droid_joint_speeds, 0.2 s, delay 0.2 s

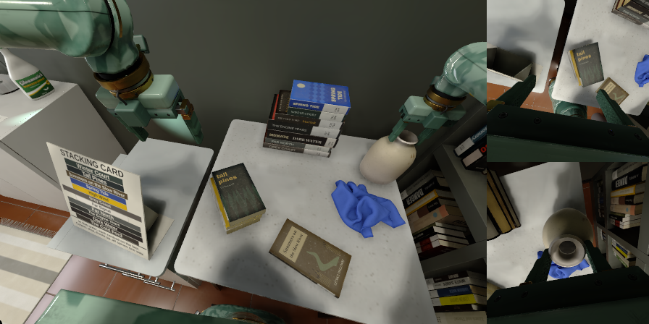R joints 87 37 -74 47 112 -109 48, 629 -390 925, 1 0 -100, -7 -100 0, 59. L joints 129 54 -109 127 129 -91 97, 415 197 1058, 15 -10 -98, -1 -99 10, 110. Torso joints 305. Base. Head 9 52. Camera 155 11 1334, 61 9 -78, 15 -99 0

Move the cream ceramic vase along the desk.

[-0.04, -0.03, 0.01, -0.07, -0.05, 0.06, -0.07, 0.56, -0.01, -0.01, 0.00, -0.01, 0.00, 0.00, -0.01, 0.00, 0.000, 0.000, 0.000, 0.00, 0.00, 0.00]
